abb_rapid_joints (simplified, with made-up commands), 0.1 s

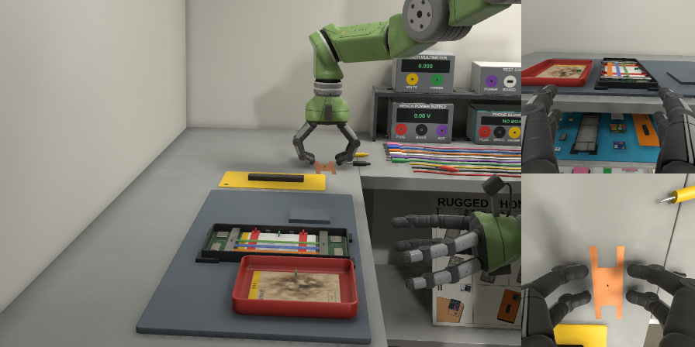R joints 51 28 26 29 150 99 -85, 414 -615 5, 0 0 -100, -100 -5 0, 43, tips 18 -30 131, 18 30 131, -18 30 131, -18 -30 130. L joints -98 -20 4 82 64 114 -13, 303 3 27, 99 1 -17, 1 -100 0, 126, tips 18 74 147, 18 -74 147, -18 -74 146, -18 74 147. Torso joints 768. Base. Camera 428 1026 379, 7 -97 -24, -100 -8 1
T_ROB_R: MoveAbsJ [51.4,27.7,25.7,28.9,149.9,98.7,-84.5], v10, fine, tool0;
T_ROB_R: g_MoveTo 43.5;
T_ROB_R: Set_thumb [18.5,-29.6,130.8];
T_ROB_R: Set_index [18.4,29.9,130.5];
T_ROB_R: Set_middle [-18.4,29.9,130.6];
T_ROB_R: Set_ring [-18.4,-29.8,130.4];
T_ROB_L: MoveAbsJ [-97.5,-19.9,4.1,82.3,64.2,114.4,-13.4], v10, fine, tool0;
T_ROB_L: g_MoveTo 126.1;
T_ROB_L: Set_thumb [18.4,73.6,147.0];
T_ROB_L: Set_index [18.4,-74.1,146.7];
T_ROB_L: Set_middle [-18.4,-73.9,146.2];
T_ROB_L: Set_ring [-18.4,74.2,146.6];
Set_torso [768.3];
Set_base [0.0,0.0,0.0];

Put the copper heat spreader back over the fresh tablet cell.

T_ROB_R: MoveAbsJ [51.3,28.6,24.4,28.4,150.5,97.4,-83.9], v60, fine, tool0;
T_ROB_R: g_MoveTo 43.7;
T_ROB_R: Set_index [18.4,30.6,130.6];
T_ROB_R: Set_middle [-18.4,30.5,130.7];
T_ROB_R: Set_ring [-18.4,-30.2,130.4];
T_ROB_L: Set_index [18.4,-73.6,146.9];
T_ROB_L: Set_middle [-18.4,-73.6,146.3];
T_ROB_L: Set_ring [-18.4,73.8,147.1];
